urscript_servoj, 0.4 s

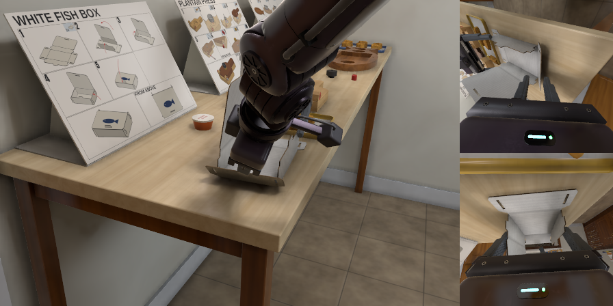R joints 25 60 -59 99 -42 9 26, 399 -143 51, 10 70 -71, -99 14 0, 110. L joints 64 55 -109 108 -16 -4 118, 415 65 71, 22 -65 -73, 23 76 -61, 30. Torso joints 873. Base. Camera 337 664 342, 16 -90 -40, -98 -19 2
servoj([0.4347, 1.0511, -1.0330, 1.7351, -0.7329, 0.1509, 0.4580]) # right
rq_move(0) # right
servoj([1.1187, 0.9592, -1.9038, 1.8885, -0.2733, -0.0685, 2.0643]) # left
rq_move(187) # left
set_torso([0.873])
set_base([0.000, 0.000, 0.0000])

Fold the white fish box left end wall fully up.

servoj([0.4346, 1.0501, -1.0334, 1.7337, -0.7325, 0.1511, 0.4573]) # right
servoj([0.9948, 0.8478, -1.8820, 1.7719, -0.1754, -0.1124, 2.1337]) # left
set_base([0.000, 0.000, -0.0004])
